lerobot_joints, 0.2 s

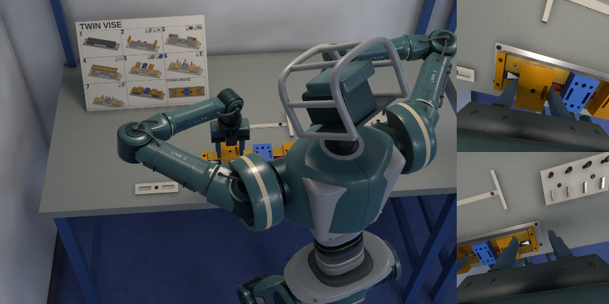R joints 107 51 -94 130 -76 90 99, 329 -170 171, 0 0 -100, -35 -94 0, 61. L joints 97 42 -101 122 -89 82 -118, 364 133 93, 0 0 -100, -31 -95 0, 56. Torso joints 400. Base. Camera -687 597 1409, 60 -26 -75, -41 -91 -1
{"right_j1.pos": 106.5, "right_j2.pos": 51.4, "right_j3.pos": -93.9, "right_j4.pos": 130.2, "right_j5.pos": -76.1, "right_j6.pos": 90.5, "right_j7.pos": 98.8, "right_grip.pos": 55, "left_j1.pos": 97.3, "left_j2.pos": 42.0, "left_j3.pos": -101.0, "left_j4.pos": 122.4, "left_j5.pos": -88.5, "left_j6.pos": 81.9, "left_j7.pos": -118.2, "left_grip.pos": 51, "t1.pos": 399.6, "forward.pos": 0.0, "left.pos": 0.0, "turn_left.pos": 0.0}

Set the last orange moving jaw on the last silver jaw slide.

{"right_j1.pos": 106.5, "right_j2.pos": 51.5, "right_j3.pos": -93.9, "right_j4.pos": 130.3, "right_j5.pos": -76.1, "right_j6.pos": 90.4, "right_j7.pos": 98.9, "right_grip.pos": 55, "left_j1.pos": 96.6, "left_j2.pos": 40.5, "left_j3.pos": -101.1, "left_j4.pos": 122.9, "left_j5.pos": -89.4, "left_j6.pos": 81.5, "left_j7.pos": -117.5, "left_grip.pos": 41, "t1.pos": 399.7, "forward.pos": 0.1, "left.pos": 0.0, "turn_left.pos": 0.0}
